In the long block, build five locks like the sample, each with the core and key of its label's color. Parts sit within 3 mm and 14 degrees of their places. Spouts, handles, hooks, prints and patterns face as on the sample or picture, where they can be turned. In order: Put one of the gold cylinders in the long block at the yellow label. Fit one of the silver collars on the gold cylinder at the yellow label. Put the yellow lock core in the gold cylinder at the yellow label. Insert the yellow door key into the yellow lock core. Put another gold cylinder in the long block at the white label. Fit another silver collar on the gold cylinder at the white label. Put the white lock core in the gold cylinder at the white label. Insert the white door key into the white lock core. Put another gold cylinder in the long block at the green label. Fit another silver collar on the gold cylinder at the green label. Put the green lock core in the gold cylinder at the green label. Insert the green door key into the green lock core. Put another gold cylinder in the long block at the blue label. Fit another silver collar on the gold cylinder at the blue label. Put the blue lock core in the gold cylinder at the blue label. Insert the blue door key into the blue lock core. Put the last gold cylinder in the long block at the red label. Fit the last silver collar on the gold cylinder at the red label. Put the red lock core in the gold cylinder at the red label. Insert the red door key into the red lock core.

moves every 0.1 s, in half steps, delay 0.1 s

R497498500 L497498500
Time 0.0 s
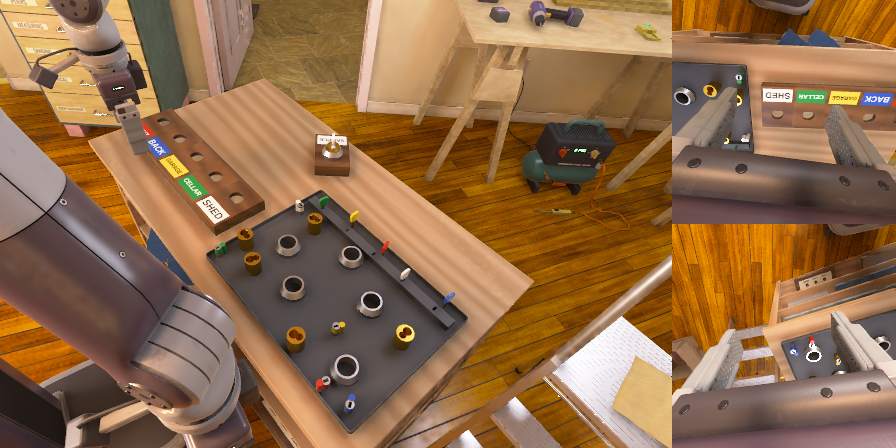C549 R473627274500600500446500584094e431515288 L413618392499600500446500584094e374503387

B500500502
B500499509
R497498502 L497500502 B500497518
B500495528
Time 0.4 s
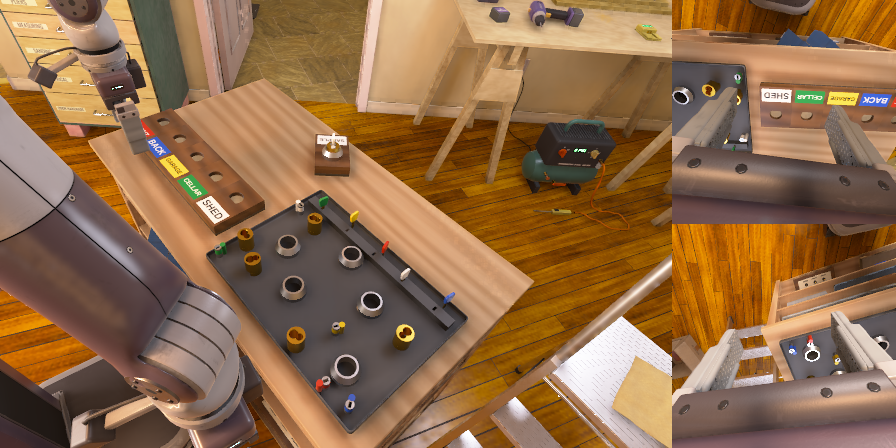C549 R474627275500600500445500583094e432515289 L413618393499600500444500583094e374503387

B500494537
B500493545
B499492553
B499491560
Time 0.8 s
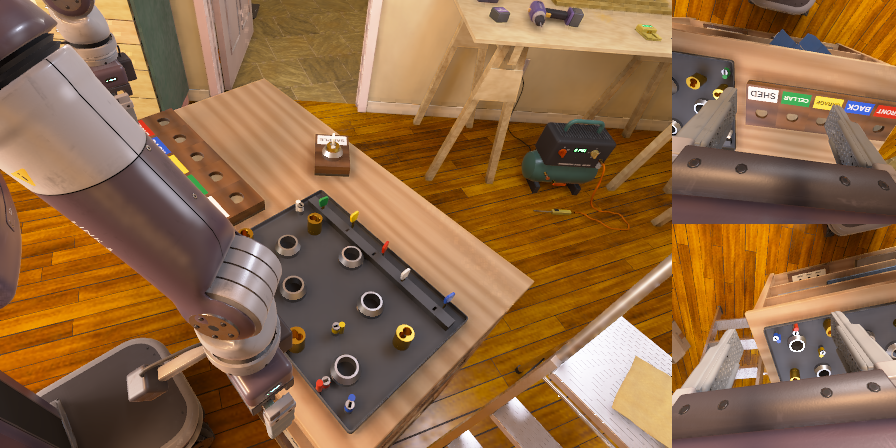C549 R481627288500600500436500577094e437515295 L407618398499600500435500576094e369503387

B500490567
B500489572
B500488576
B500487580
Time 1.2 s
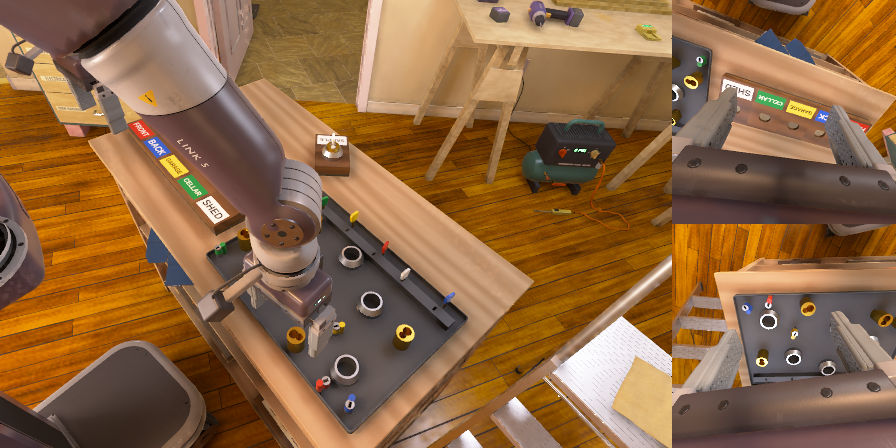C549 R490627311500600500422500562094e445515309 L395618404499600500421500562094e361503387

L497498500 B500487583
B500487584
B500487585
B500487584
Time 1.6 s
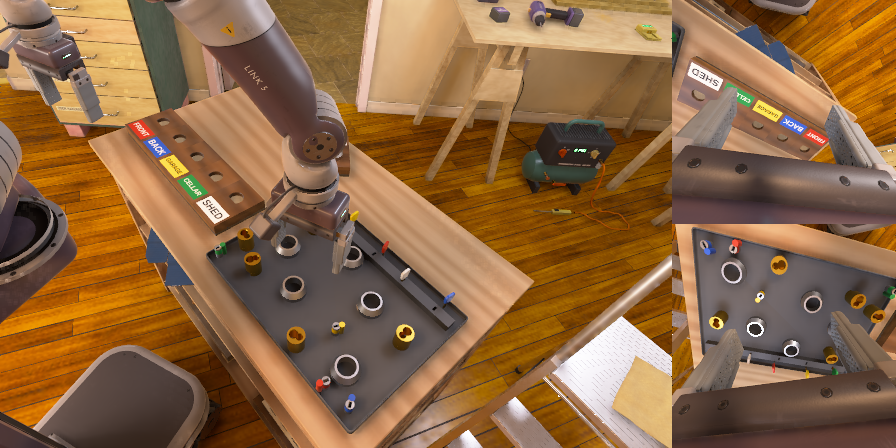C549 R495627341500600500409500541094e452515328 L380618409500600499409500541094e351503383

B500487583
B500487580
B500488575
B500489571
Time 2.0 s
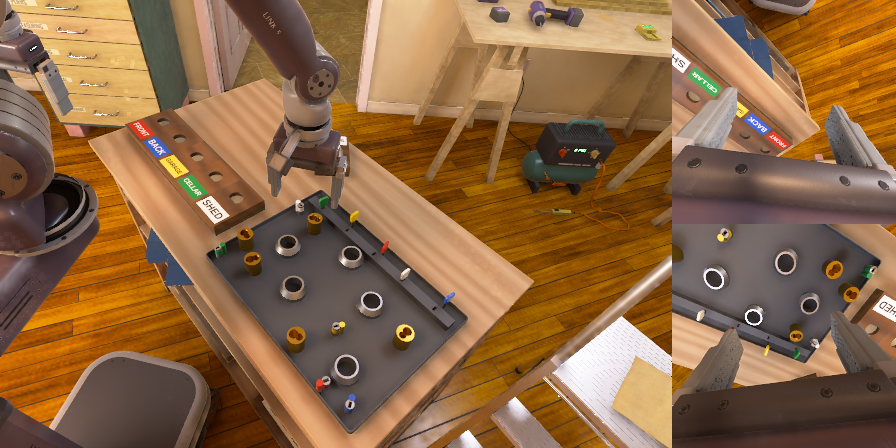C549 R492627371500600500402500519094e453515349 L365618409500600499402500518094e342503378

B500490566
B500491558
B500492551
B499493544
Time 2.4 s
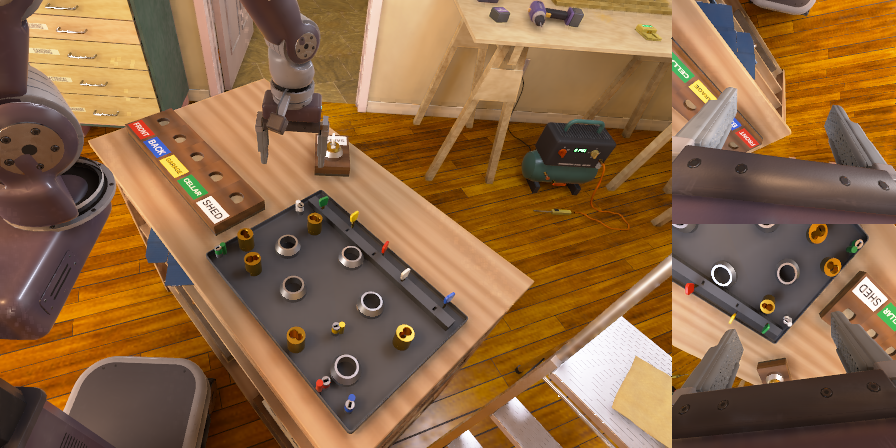C549 R485627393500600500400500500094e451515365 L353618408500600499400500500094e336503372

B499495535
B500496526
R498496497 B500497517
hold
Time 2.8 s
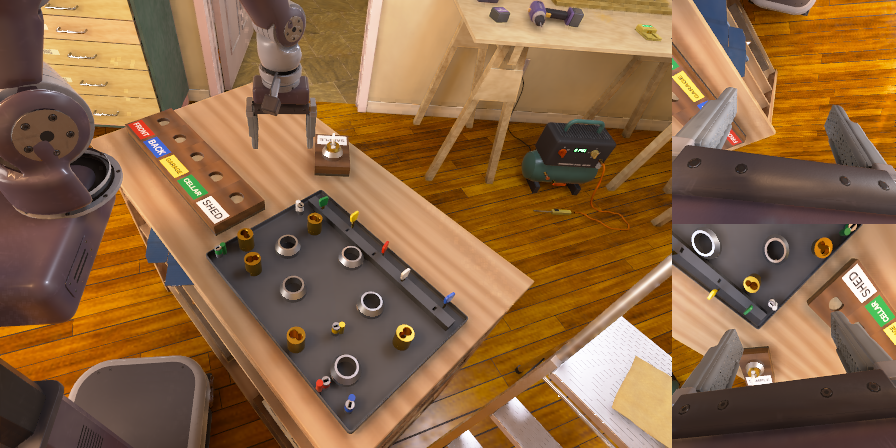C549 R479627404500600500400500491094e448515373 L347618405500600499400500490094e334503368

hold
hold
hold
hold
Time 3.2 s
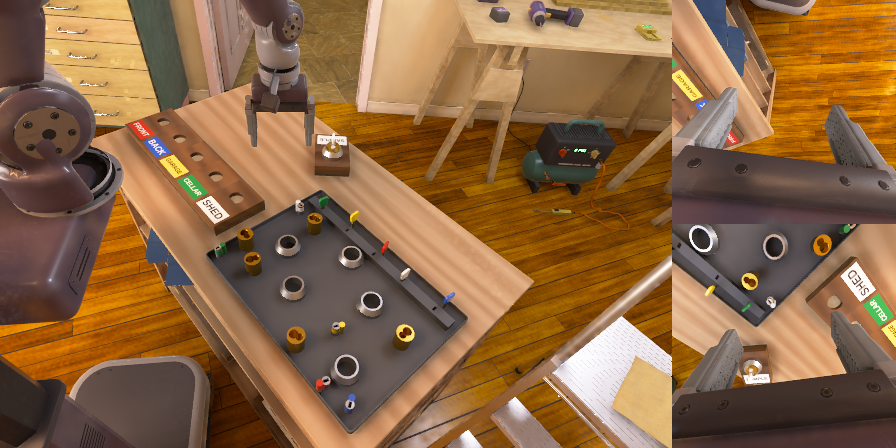C549 R479627405500600500401500490094e448515374 L346618405500600499401500489094e333503368

hold
R507502487500498500500
R519510472500496500493
R539520449500492500500
R554528430500488500488
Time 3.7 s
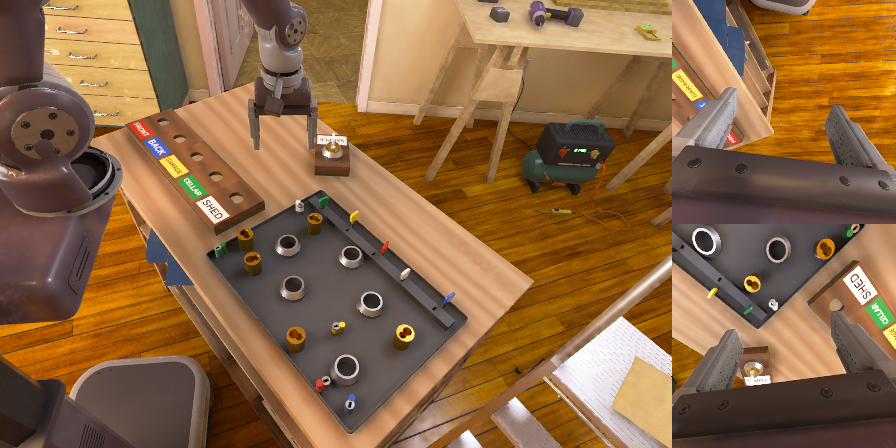C549 R481628402500600500401500489094e449516373 L346618406500600499401500490094e333503368

R566532418500486500500
R569534416500484497494
R569536413500484497500
R568536411499484498495
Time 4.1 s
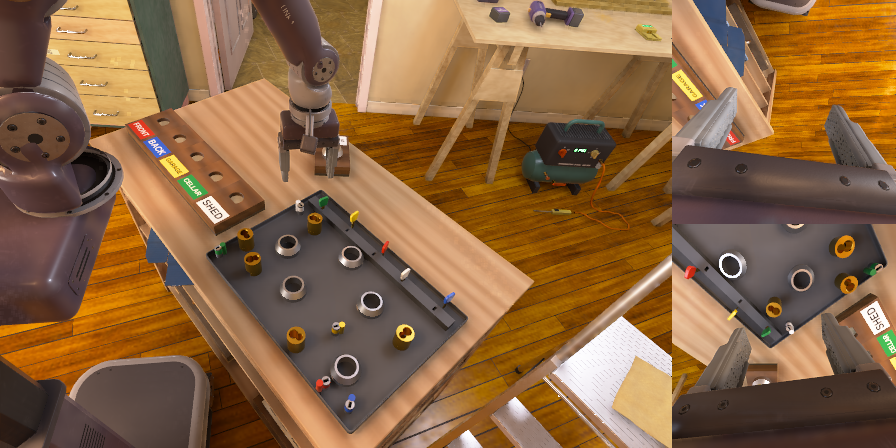C549 R494635387499600500402499479076e459520367 L347618405500600499401500489094e333503368

R569534413499484498500
R569534413499484498495
R569534413499486498500
R570536415499486498494
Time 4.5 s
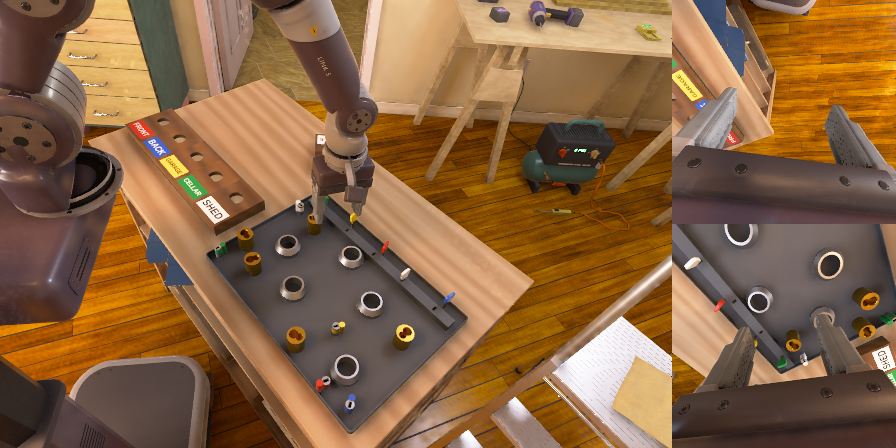C549 R509642369499600501405499468066e471528358 L346618405500600499401500489094e333503368

R570536415499484496500
R570536415499484496495
R569536413499484498500
R567538417499486498496
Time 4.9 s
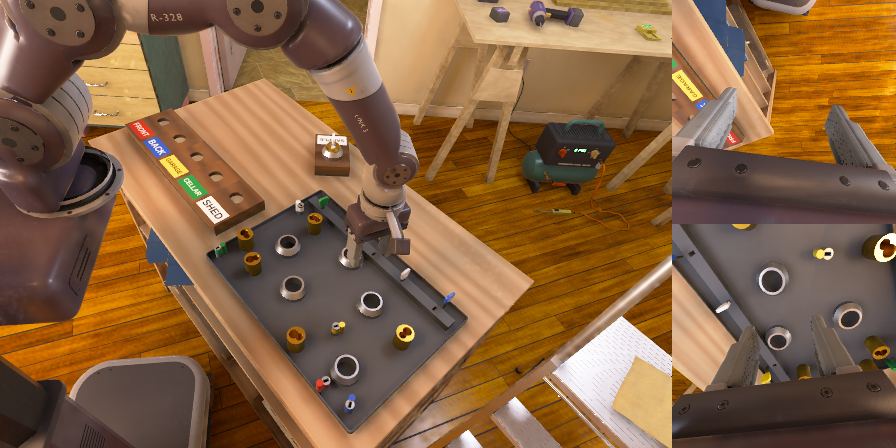C549 R524650352499600501409500458055e481538348 L346618405500600499401500489094e333503368

R562544424499486498500
R555550431498488497497
R545558444498490497500
R534560459500492497500
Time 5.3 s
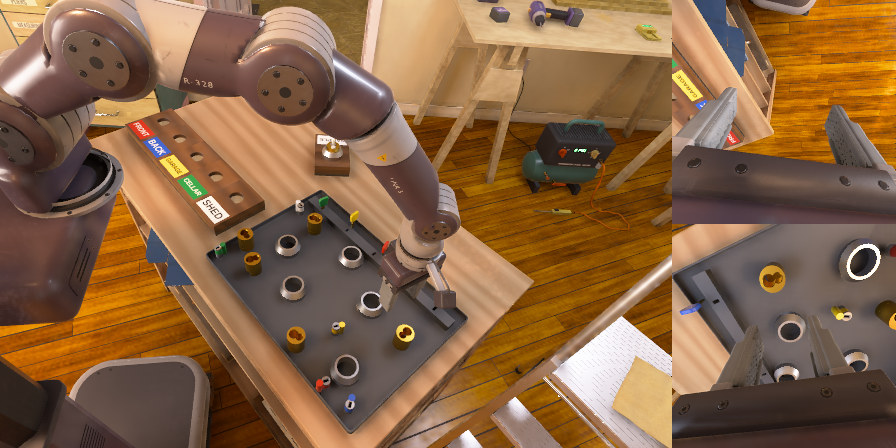C549 R537660336499600500414499449048e488553339 L346618405500600499401500489094e333503368

R520554477
R507540489
R502520499
hold
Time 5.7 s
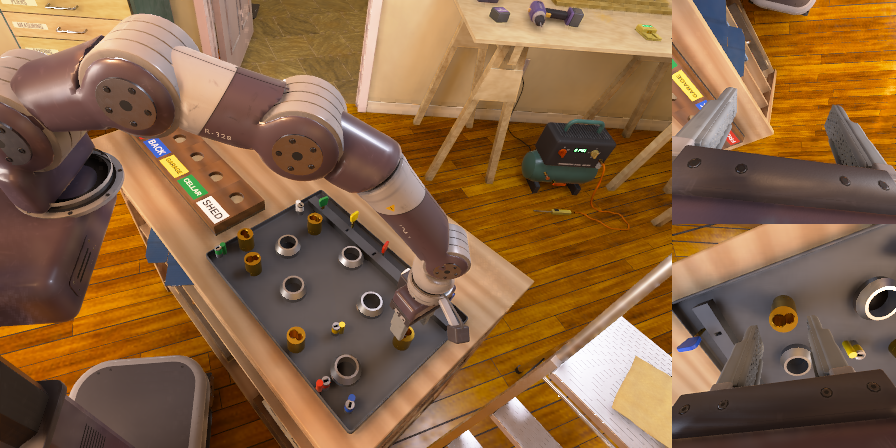C549 R542671330499600501416500446048e491567335 L347618405500600499401500489094e333503368

hold
R497498500
hold
hold
hold
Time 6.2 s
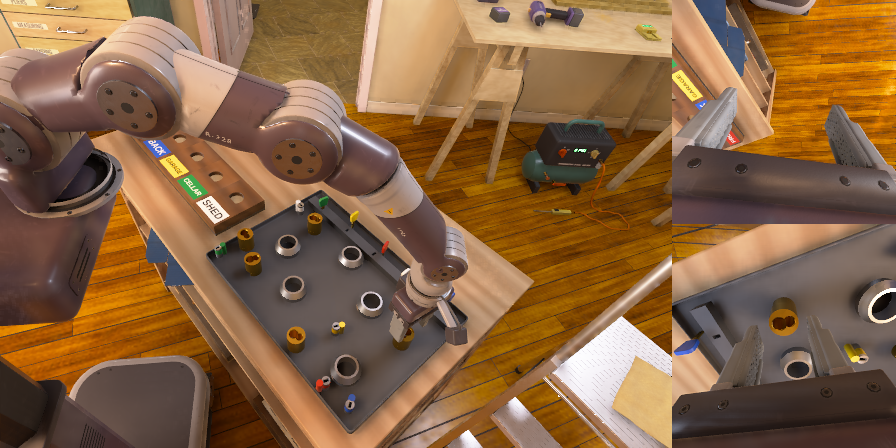C549 R542672330500600501416500446048e491567335 L346618405500600499401500489094e333503368

R497496500
hold
hold
hold
R498508501
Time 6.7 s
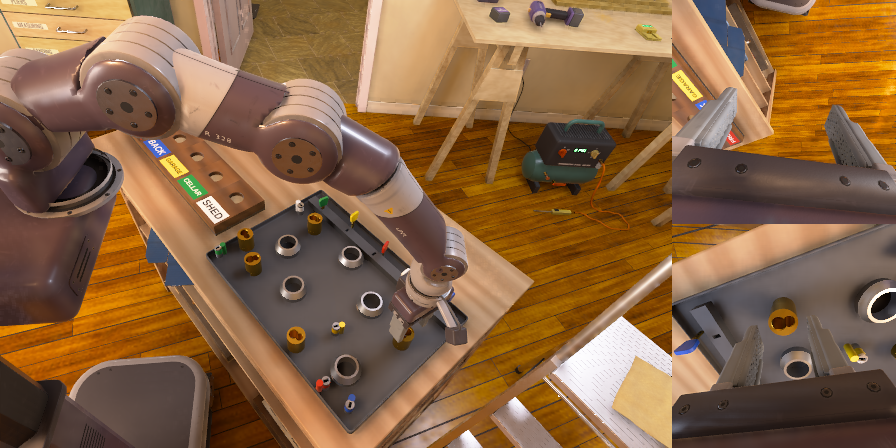C549 R542672330500600501416500446048e491567335 L346618405500600499401500489094e333503368

R498520501
R497532502
R498536501
R497532500
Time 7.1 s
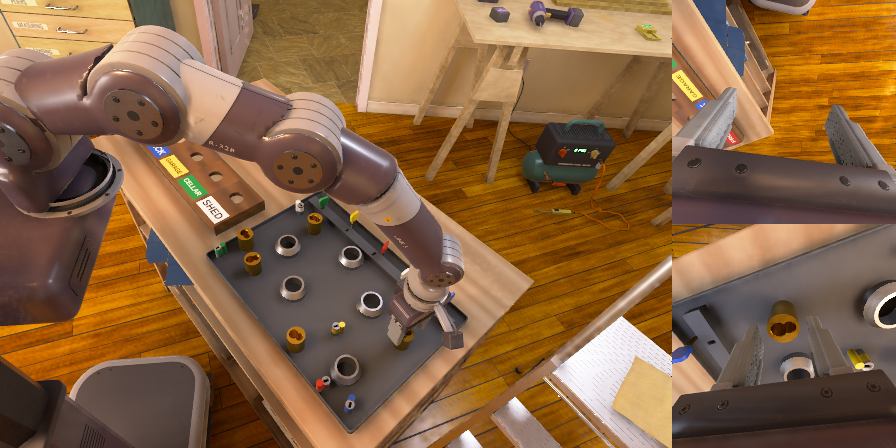C549 R542677330500600501416500446048e492571335 L346618405500600499401500489094e333503368

R497524500499500498500
R497512500
hold
hold
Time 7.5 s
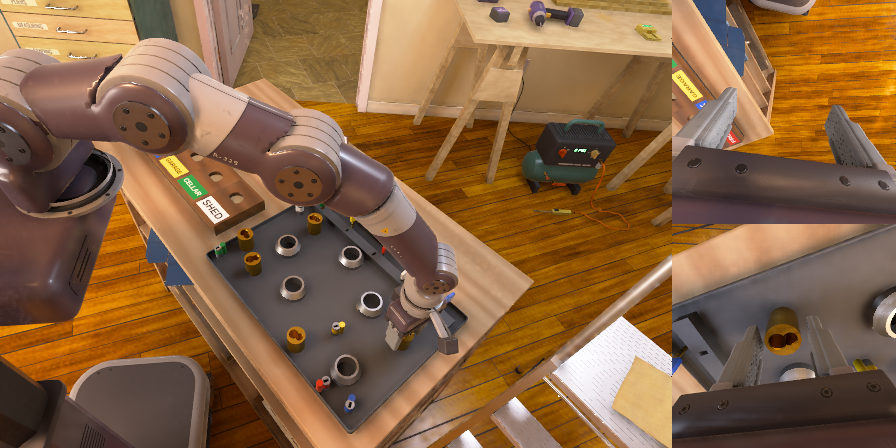C549 R542682330500600500416500446048e492576335 L346618405500600499401500489094e333503368

R499498498500500500474
hold
hold
R498498501
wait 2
R498482501
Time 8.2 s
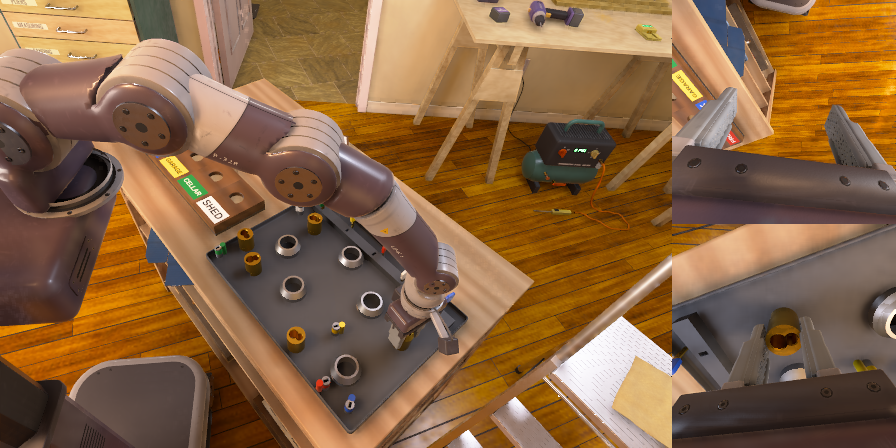C549 R542682330500600500416500446034e492577335 L346618405500600499401500489094e333503368

R498462501
R494432502500502500500
R488406507500506500500
R476396521500514500500
